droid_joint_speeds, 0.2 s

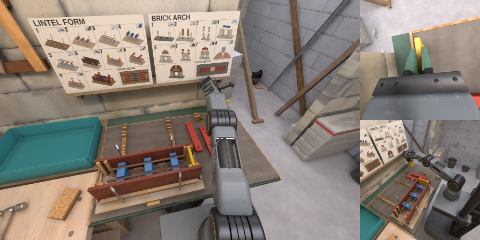R joints 13 66 37 -44 69 -89, 688 -270 123, 4 -67 -74, -100 -1 -5, 11. Torso joints 525. Base. Head -12 44. Camera 20 149 677, 70 -15 -69, -21 -98 0

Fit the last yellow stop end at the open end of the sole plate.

[0.01, -0.11, 0.15, 0.00, -0.07, 0.05, 0.98, 0.001, 0.000, 0.000, 0.00, 0.00, 0.00]
